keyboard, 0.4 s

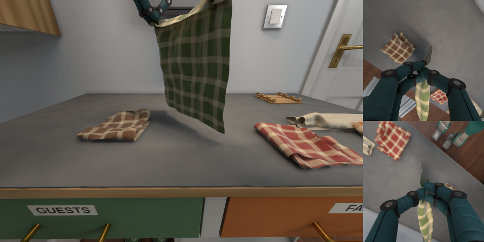R 59 -100 257, 0 100 0, -78 0 -62, 0, tips 0 -4 141, 12 8 145, -12 6 144. L -69 -100 412, 0 100 1, 78 0 63, 0, tips 0 2 141, 12 -7 145, -12 -1 142. Base. Head 0 25. Camera 343, 0 42 91, 100 0 0

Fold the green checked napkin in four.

R> a45 f2 s36 e13 L> a6 f3 s10 e13
